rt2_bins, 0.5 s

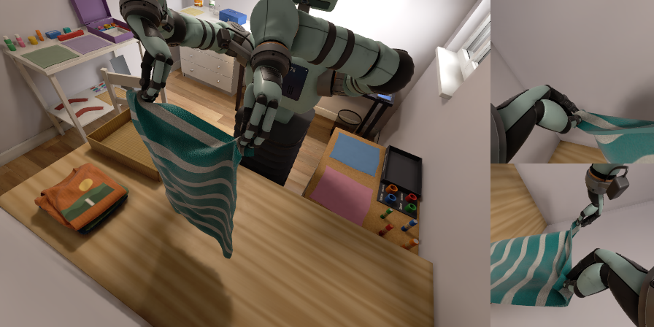R 627 -72 549, 52 -4 -85, 29 95 14, 1, tips 12 35 103, 14 49 105, 3 49 104. L 627 126 550, 51 -3 -86, -68 -62 -38, 0, tips 13 -37 102, 17 -50 105, 3 -48 104. Base. Camera 875 227 794, -62 -23 -75, -48 87 12

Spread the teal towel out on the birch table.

0 166 124 110 121 88 113 255 128 128 128 128 127 127 128 128 128 166 124 111 120 91 121 255 128 128 128 128 128 128 128 128 128 128 128 128
